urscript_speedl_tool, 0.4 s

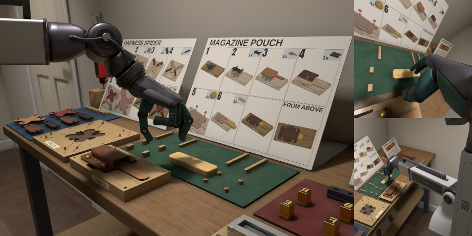R -38 228 670, -1 100 0, 100 1 4, 56, tips 15 12 122, 24 83 123, 6 83 123, -9 31 78, -18 33 70. Base. Camera 306, -2 28 96, 100 6 0

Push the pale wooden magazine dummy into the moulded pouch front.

speedl(in_tool([-0.045, 0.084, 0.000, 0.00, 0.00, -0.67]), a=5)
rq_move(100)
set_thumb([0.000, 0.000, 0.000])
set_index([0.000, 0.000, 0.000])
set_middle([0.000, 0.000, 0.000])
set_ring([0.000, 0.000, 0.000])
set_little([0.000, 0.000, 0.000])
set_base([0.000, 0.000, 0.000])
